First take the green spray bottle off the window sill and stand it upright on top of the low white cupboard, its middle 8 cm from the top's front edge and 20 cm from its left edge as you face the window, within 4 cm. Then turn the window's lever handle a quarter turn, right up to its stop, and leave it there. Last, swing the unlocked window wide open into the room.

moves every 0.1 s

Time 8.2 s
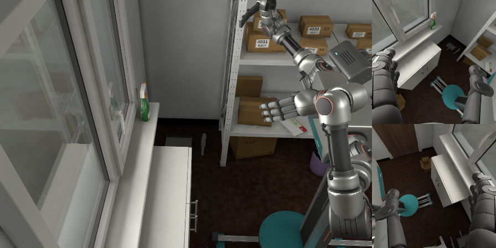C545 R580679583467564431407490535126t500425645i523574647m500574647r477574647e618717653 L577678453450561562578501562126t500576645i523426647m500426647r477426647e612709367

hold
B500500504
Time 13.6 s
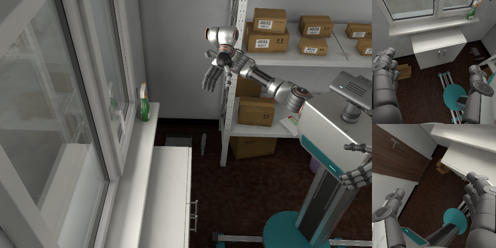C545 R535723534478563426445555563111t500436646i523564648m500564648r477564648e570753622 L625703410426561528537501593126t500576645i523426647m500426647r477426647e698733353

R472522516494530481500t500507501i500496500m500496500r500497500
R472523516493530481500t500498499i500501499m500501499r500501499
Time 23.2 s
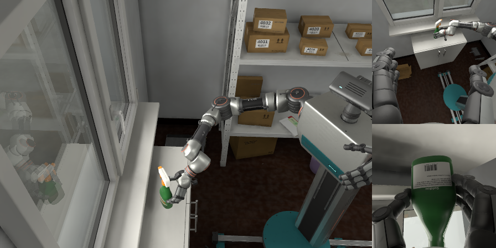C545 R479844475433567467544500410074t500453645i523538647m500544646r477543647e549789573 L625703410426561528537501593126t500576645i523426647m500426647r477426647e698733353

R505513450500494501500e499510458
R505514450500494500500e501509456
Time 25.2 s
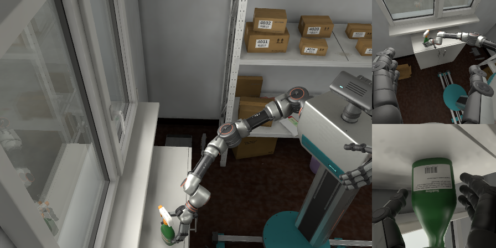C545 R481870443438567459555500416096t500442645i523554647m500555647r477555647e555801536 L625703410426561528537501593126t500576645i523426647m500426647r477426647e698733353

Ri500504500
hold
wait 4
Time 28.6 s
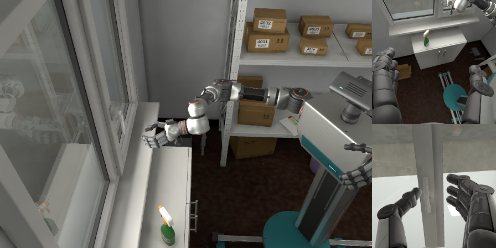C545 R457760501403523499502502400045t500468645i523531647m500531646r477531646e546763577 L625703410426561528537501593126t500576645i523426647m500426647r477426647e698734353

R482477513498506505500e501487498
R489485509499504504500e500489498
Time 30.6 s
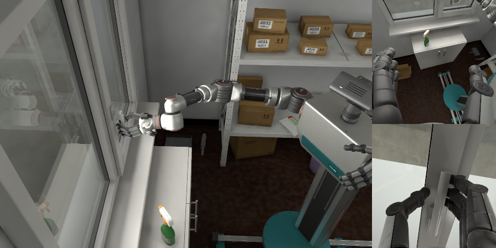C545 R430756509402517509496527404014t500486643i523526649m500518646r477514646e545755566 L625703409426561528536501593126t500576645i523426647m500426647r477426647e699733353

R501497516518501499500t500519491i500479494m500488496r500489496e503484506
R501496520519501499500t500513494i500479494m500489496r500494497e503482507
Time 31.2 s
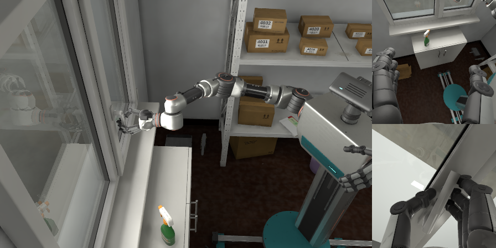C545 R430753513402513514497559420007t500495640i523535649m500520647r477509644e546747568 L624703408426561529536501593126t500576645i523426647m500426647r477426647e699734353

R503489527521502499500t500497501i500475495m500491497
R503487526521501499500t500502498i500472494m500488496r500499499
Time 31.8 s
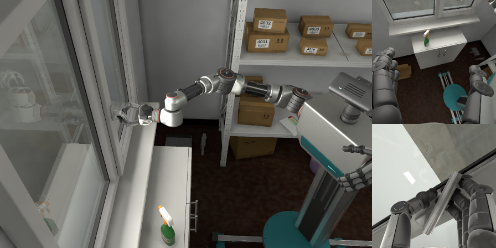C545 R430749520402509519498587451005t500497639i523536649m500520647r477508644e547742570 L624703409426561529537501593126t500576645i523426647m500426647r477426647e698733353

R505479520521501500500t500501500
R506478518521501500500t500499501i500471494m500489497r500501500
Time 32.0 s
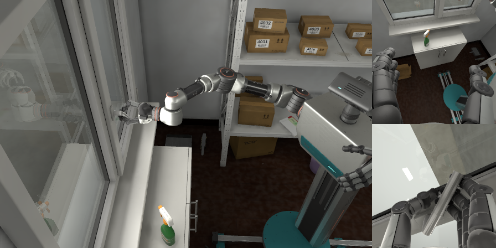C545 R430747521402506520499593463002t500499638i523536649m500519647r477507644e548741570 L623703409426561529537501593126t500576645i523426647m500426647r477426647e698733353

R506477517521501499500t500497501i500472494m500490497e505483503
R506475515521501499500t500497501m500491497r500502500e507478500
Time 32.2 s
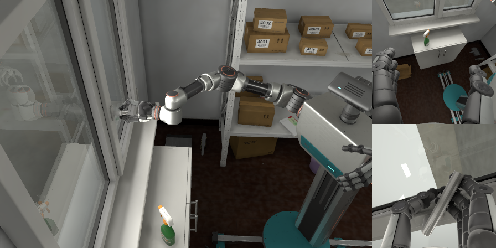C545 R430745522402504521499597477003t500498638i523536649m500518647r477508644e548738570 L623703409426561529537501593126t500576645i523426647m500426647r477426647e698733353

R506474514521501500500i500473495r500502501e506481500
R507474511520500500500t500498501
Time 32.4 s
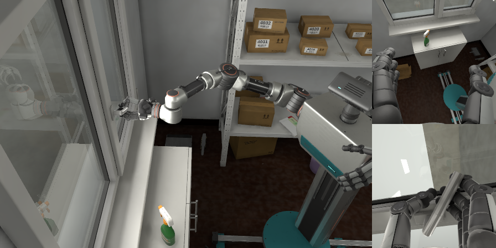C545 R429742524402502522500600491005t500496639i523536649m500518646r477509644e549735569 L623703409426561529537501593126t500576645i523426647m500426647r477426647e698734353

R507474509520500499500t500501500i500472494m500490497r500499500
R507473507521501499500t500502499i500471494
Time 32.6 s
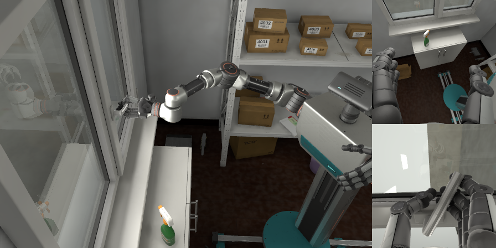C545 R429739524402499522501600508005t500496639i523536649m500518646r477509644e550733569 L623703410426561529537501593126t500576645i523426647m500426647r477426647e698733353

R507472505521501500500
R507472502521500500500i500472494
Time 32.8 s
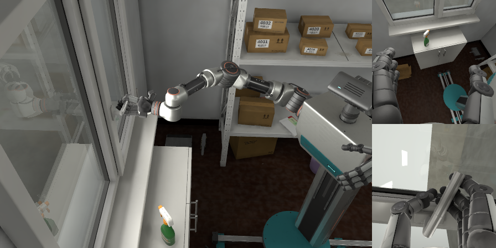C545 R429737525402497522501598518003t500497639i523535649m500518646r477508644e550732568 L623703410426561528537501593126t500576645i523426647m500426647r477426647e698733353

R507473500521500500500t500500501
R506474499519500500500t500500501
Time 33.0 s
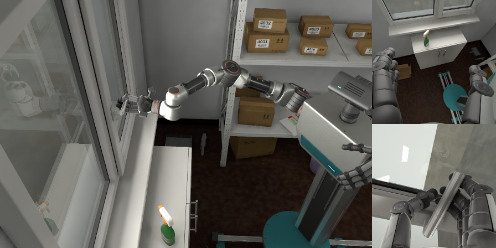C545 R430734525402494521502594535003t500497639i523535648m500518646r477508644e551730568 L623703410426561528537501593126t500576645i523426647m500426647r477426647e698733353

R506476498516500500500i500473495
R506481497510500500500t500499500m500491498r500501500
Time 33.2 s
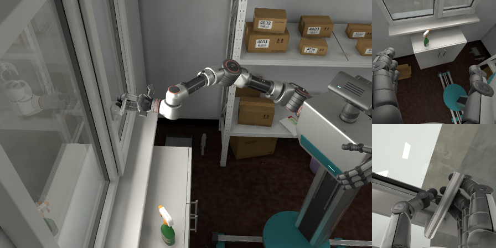C545 R429731524402492521502590543003t500497639i523534648m500518646r477508644e551729567 L623703410426561528537501593126t500576645i523426647m500426647r477426647e698733353

Ri500474495
Rt500498500i500475495m500491498
R507488498503500499500
Rt500499500i500474495
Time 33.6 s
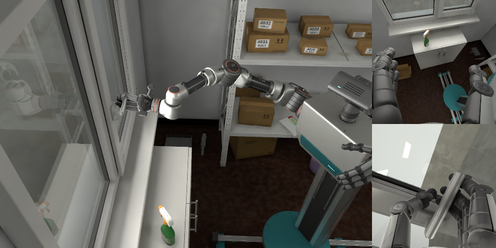C545 R429731524402492521502590543006t500495639i523535648m500519646r477509644e551728567 L623703411426561528537501593126t500576645i523426647m500426647r477426647e698733353

Rt500502499i500473495m500490497r500499500
Rt500503499i500472495m500489497
hold
R507490499499500500500t500501500i500473495m500490497
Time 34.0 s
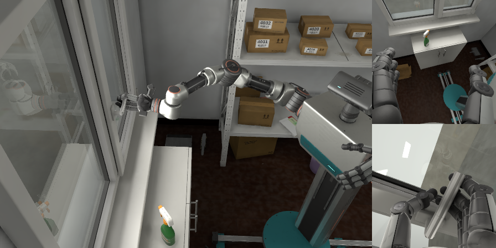C545 R429731524402492521502590543004t500497639i523534648m500519646r477508644e551728567 L623703411426561528537501593126t500576645i523426647m500426647r477426647e698733353

R507493500493500500500t500493503i500477496m500494499r500504501
R507498501489500500500t500489506i500495498m500500501r500505502
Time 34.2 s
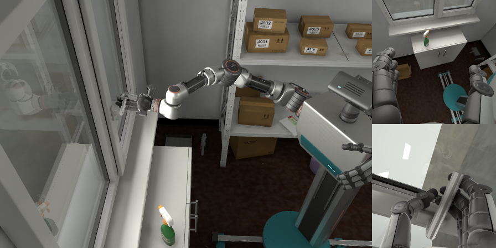C545 R429731525403492521501592540003t500497639i523533648m500518646r477508644e551729567 L623703410426561528537501593126t500576645i523426647m500426647r477426647e698733353

R507503501486499500500t500495504i500493498m500498500r500502502
R507508501484499499500t500506498i500490497m500493498r500496499e500502506
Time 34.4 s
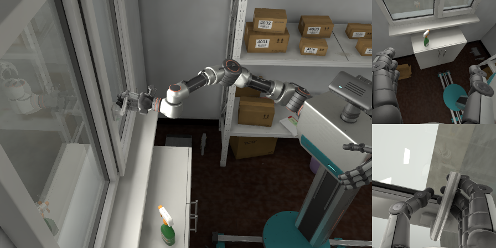C545 R431731525402494521500596527011t500490643i523530647m500519647r477512646e551730569 L625703410426561528537501593126t500576645i523426647m500426647r477426647e698733353

R505513501485500499500t500516492i500487497m500488496r500491497
R505512501489499499500t500516491i500490497m500490496r500491496
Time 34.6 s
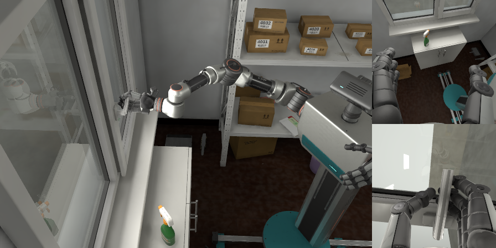C545 R432733525402496521499599515000t500497640i523522646m500513645r477508644e551730570 L626703410426560528537501593126t500576645i523426647m500426647r477426647e699734353

R509509502493497499500t500512494i500492498m500492498r500492498
R517505503497496499500t500505499i500498500m500495499r500498500
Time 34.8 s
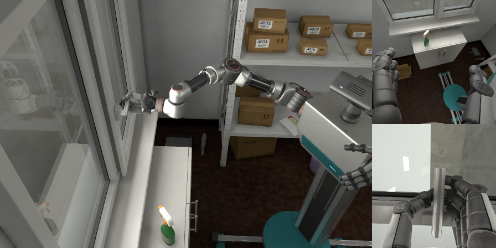C545 R434734525402498519499600510000t500499639i523517644m500512645r477502642e551731573 L625703410426561528537501593126t500576645i523426647m500426647r477426647e699734353

R526504504499495499500t500506498i500499500m500495499
R533503506500495499500r500500501
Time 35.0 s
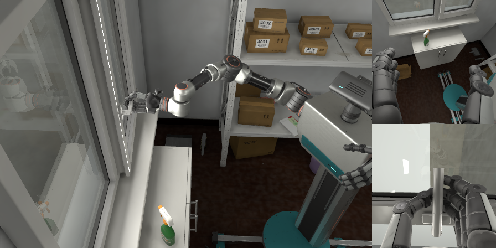C545 R439734526401498516499600509000t500497641i523517645m500511645r477502643e553730579 L625703410426561528537501593126t500576645i523426647m500426647r477426647e698734353

R538503508500494500500t500507497r500500501
R543504511500493500500t500505498i500500501m500496499r500501501e517500544
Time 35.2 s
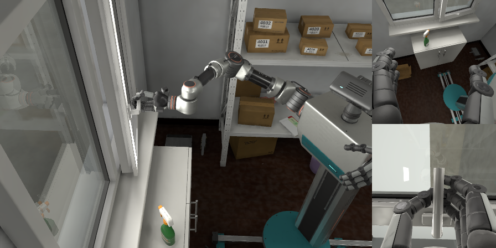C545 R448734527401498511499600508000t500498641i523517645m500512645r477502643e555730588 L625703410426560529537501593126t500576645i523426647m500426647r477426647e698734353

R547504515500492499500t500503499m500497499e520502547
R550503518500492499500t500503499i500501500r500501501e522509549
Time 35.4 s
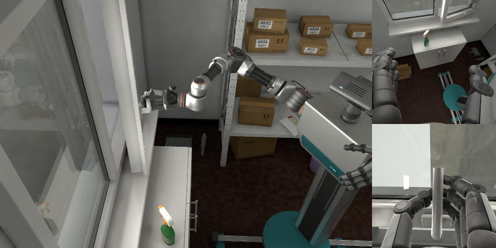C545 R458735530400498505498600508000t500497642i523518646m500511646r477503644e560730598 L625703410426561529537501593126t500576645i523426647m500426647r477426647e698734353

R550503521501492499500t500502500i500501500m500498500r500502501e524515549
R549503523501492500500t500501500i500501500r500502501e527520549
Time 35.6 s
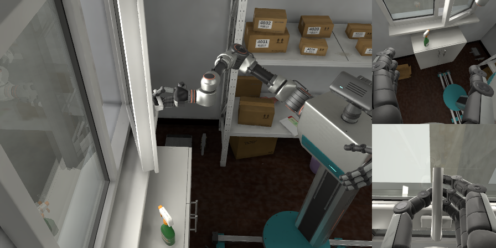C545 R466735532400498501498600508000t500497642i523519646m500511646r477503644e565733609 L625703410426561529537501593126t500576645i523426647m500426647r477426647e698734353

R548503525500492500500i500501500m500499500r500502501e530525548
R546502528500492499500t500500501e533532547
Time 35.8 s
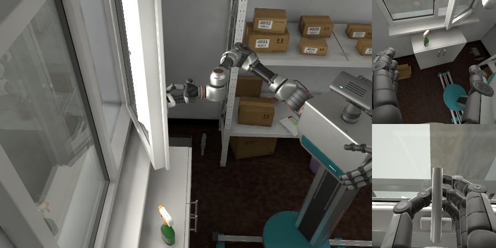C545 R480735539400498493498600508000t500496643i523520646m500512646r477504645e572738619 L625703410426561529537501593126t500576645i523426647m500426647r477426647e698734353

R545502530500491500500t500499501i500501500r500502501e536541545
R544502532500491500500t500498501i500501501m500500499
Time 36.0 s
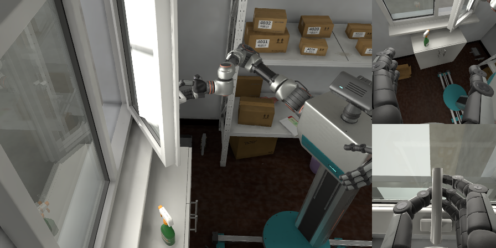C545 R487735543401499488498600508000t500495643i523520646m500512646r477505645e580747629 L625703410426561529537501593126t500576645i523426647m500426647r477426647e698734353

R542502535500492500500m500501500
R540501537500492500500m500501500
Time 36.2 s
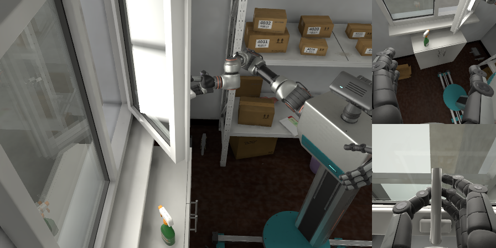C545 R497735550402499482497600508000t500493644i523521646m500511646r477506646e588759637 L625703410426561529537501593126t500576645i523426647m500426647r477426647e698734353

R538501538500491500500
R536501541500491500500r500501501e545563513
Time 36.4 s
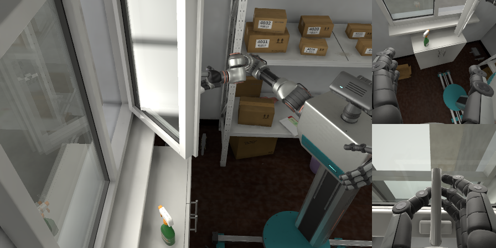C545 R507735560403499474496600508002t500492645i523522647m500512646r477506646e598772642 L625703410426561529537501593126t500576645i523426647m500426647r477426647e698734353

R534501543500491500500e545558507
R532500544500491500500t500501500i500500499e543550502
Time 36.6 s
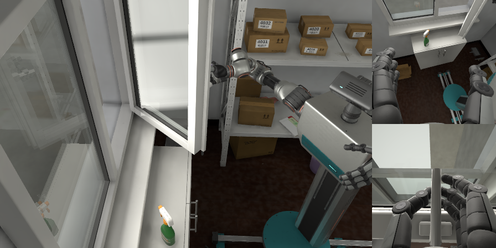C545 R515735569405499468496600508003t500492645i523522647m500513646r477507647e608785643 L625703410426561529537501593126t500576645i523426647m500426647r477426647e698734353

R529500545500492500500e540542499
R525500544500492501500e535534497
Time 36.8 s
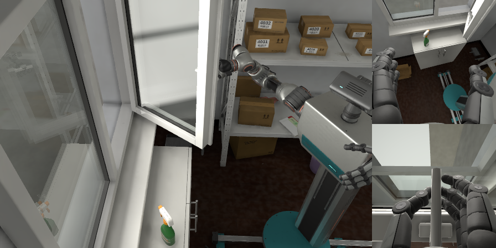C545 R522735578407499463496600507003t500492645i523522646m500513646r477507647e616794643 L625703410426561528537501593126t500576645i523426647m500426647r477426647e698733353

R521501541500492501500e528528495
R517501539500492500500e518523493
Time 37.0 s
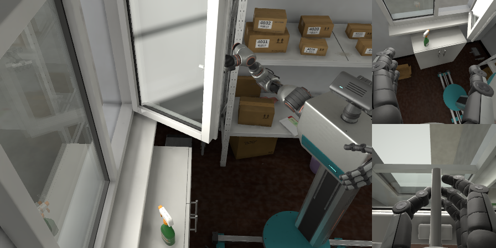C545 R527735587410499457495600507003t500492645i523522646m500513646r477507647e622800642 L625703410426561528537501593126t500576645i523426647m500426647r477426647e698734353

R514500536500492500500e511518493
R512500533500492500500e506513495
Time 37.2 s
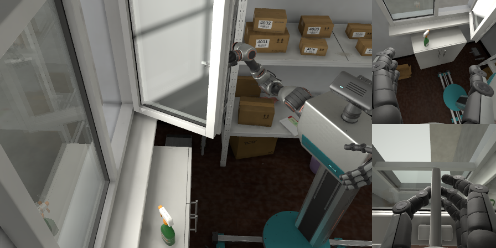C545 R530735595413499452495600507003t500492645i523522646m500513646r477507647e625804640 L625703410426561528537501593126t500576645i523426647m500426647r477426647e698733353

R509501530500492500500e501509496
R507500527500493500500e499506497
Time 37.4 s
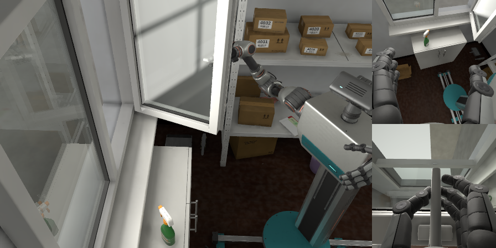C545 R533735602416499446494600507003t500492645i523522646m500513646r477507647e625806640 L625703410426561528537501593126t500576645i523426647m500426647r477426647e698734353

R506500523500494500500i500500501e498503498
R505500520500495500500
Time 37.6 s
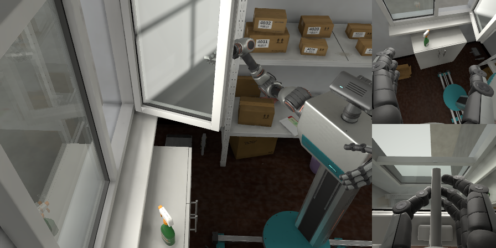C545 R534735607419499442494600506003t500492645i523522646m500513646r477507647e625807639 L625703410426561528537501593126t500576645i523426647m500426647r477426647e698733353

R503500516500496500500
R502500513500497500500
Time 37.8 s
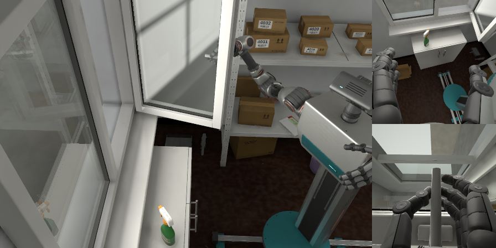C545 R535735611421499439494600506003t500492645i523522647m500513646r477507647e624807639 L625703410426561528537501593126t500576645i523426647m500426647r477426647e698734353

R503500512500497500500
R502500509500498500500t500495500i500488500m500498501r500503500
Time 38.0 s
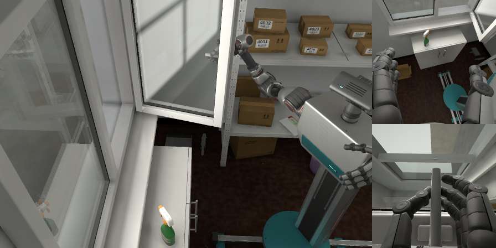C545 R536735613422499437493600506003t500492645i523522647m500513646r477507647e624807639 L625703410426561528537501593126t500576645i523426647m500426647r477426647e698733353

Rt500494500
Ri500489499r500503500
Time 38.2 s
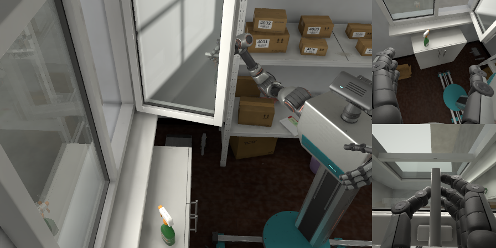C545 R536735614422499437494600506004t500490645i523520648m500512647r477508647e624807639 L625703410426561528537501593126t500576645i523426647m500426647r477426647e698734353

Rt500498500i500489498m500499500
Ri500488497
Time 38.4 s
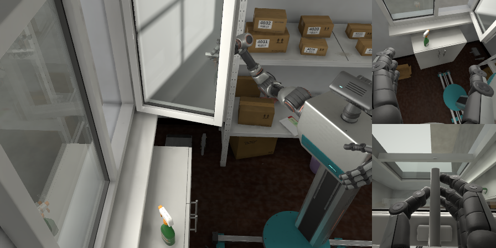C545 R536736615422499437494600506006t500487645i523518649m500511647r477510647e624807639 L625703410426561528537501593126t500576645i523426647m500426647r477426647e698733353

Rt500495500i500493497m500505500r500506500
Rt500489500i500499497m500511500r500512500
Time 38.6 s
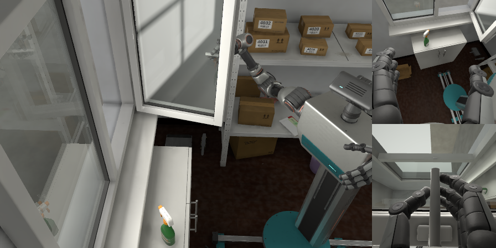C545 R536736614422499437494600506010t500485645i523518648m500513647r477513647e624807639 L625703410426561528537501593126t500576645i523426647m500426647r477426647e698733353

Rt500487500i500503496m500513500r500514500
Ri500503496r500510500
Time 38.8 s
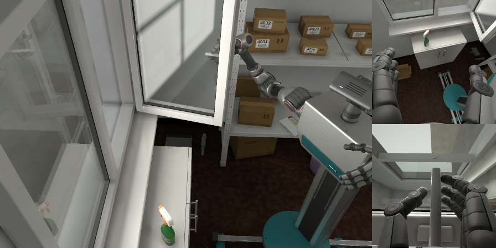C545 R536735614422499437494600506026t500477645i523521646m500521647r477522647e624806639 L625703410426561528537501593126t500576645i523426647m500426647r477426647e698733353

Ri500503497
Ri500503499
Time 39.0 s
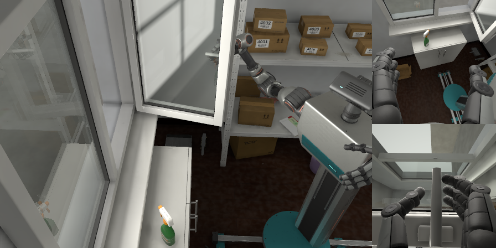C545 R536735614422499437493600506032t500474645i523523644m500524647r477525647e624806639 L625703410426561528537501593126t500576645i523426647m500426647r477426647e698733353

hold
Ri500502502
R503501503t500495500i500506502m500506500r500505500
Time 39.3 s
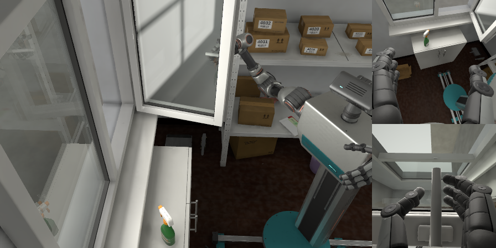C545 R536735614422499437493600506033t500474645i523525645m500525647r477525647e624806639 L625703410426561528537501593126t500576645i523426647m500426647r477426647e698733353

R508500507t500489500i500511502m500511500r500511500
R515500512t500484500i500515501m500516500r500515500
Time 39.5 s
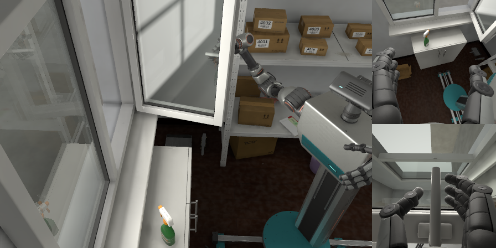C545 R537735615422499437493600506038t500471645i523527646m500527647r477527647e625807639 L625703410426561528537501593126t500576645i523426647m500426647r477426647e698733353

R521501518t500486500i500514500m500514500r500514500e506506498
R526501522e506505498
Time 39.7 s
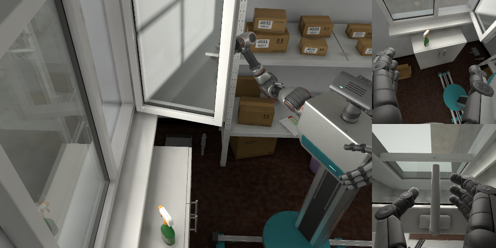C545 R542735619422499437493600506060t500461645i523539647m500539647r477539647e626808639 L625703410426561528537501593126t500576645i523426647m500426647r477426647e698734353

R527500523
R527500522
